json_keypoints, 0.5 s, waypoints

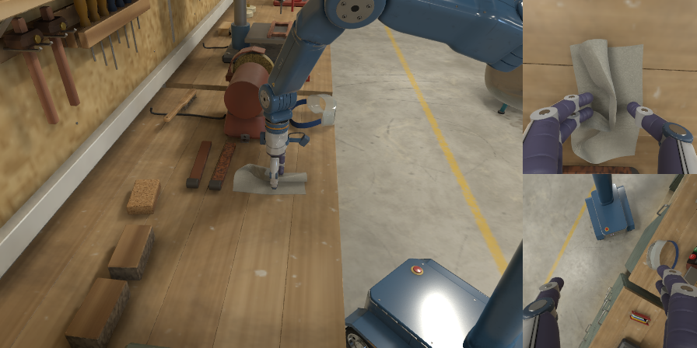R 621 -93 1230, -25 0 -97, 23 97 -6, 126, tips 0 -75 146, 12 74 147, -12 74 147. L 446 488 873, -1 0 -100, -70 71 1, 47, tips 0 33 145, 12 -31 147, -12 -31 147. Camera -186 1029 1491, 64 -49 -59, -61 -79 0
{"right": {"points": [651.0, -92.7, 1345.9, 603.9, -163.9, 1234.3, 637.5, -22.1, 1225.2], "thumb": [0.0, -75.0, 145.5], "index": [11.5, 73.8, 146.7], "middle": [-11.5, 73.8, 146.7]}, "left": {"points": [447.8, 487.6, 992.8, 422.6, 511.7, 873.1, 469.7, 463.9, 872.4], "thumb": [0.0, 32.9, 145.4], "index": [11.5, -31.3, 146.8], "middle": [-11.5, -31.3, 146.7]}}

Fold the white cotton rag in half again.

{"right": {"points": [650.9, -92.9, 1345.6, 603.9, -164.2, 1234.0, 637.6, -22.3, 1224.9], "thumb": [0.0, -74.9, 145.6], "index": [11.5, 73.6, 146.8], "middle": [-11.5, 73.6, 146.8]}, "left": {"points": [399.2, 552.8, 1015.8, 358.1, 577.5, 900.6, 405.0, 529.0, 893.5], "thumb": [0.0, 33.1, 145.1], "index": [11.5, -31.6, 146.7], "middle": [-11.5, -32.3, 146.6]}}
